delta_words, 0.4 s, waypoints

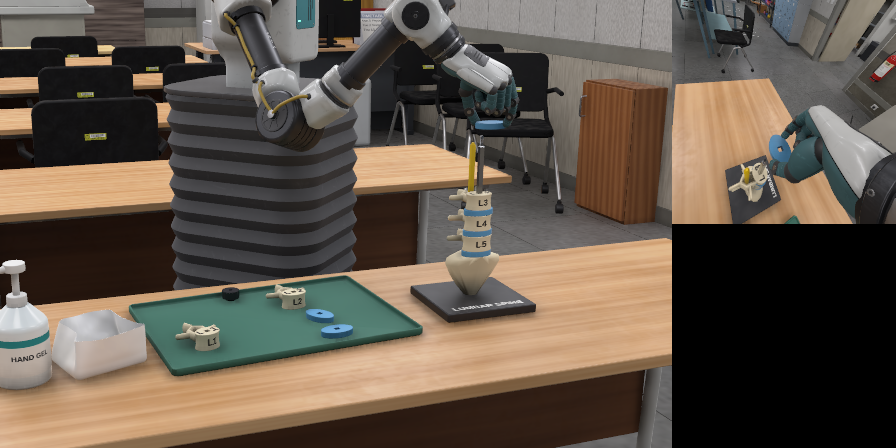R 259 237 1553, 16 93 32, 92 -2 -40, 23, tips 16 20 124, 15 73 126, 6 43 68, -10 42 60, -21 40 55. Base. Camera 575, 0 26 97, 100 -1 0

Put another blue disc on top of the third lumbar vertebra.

R left 11 down 13 away 22 cw 2 close 15t501505500i501495499m500500500r500500500l501500500 B500500500
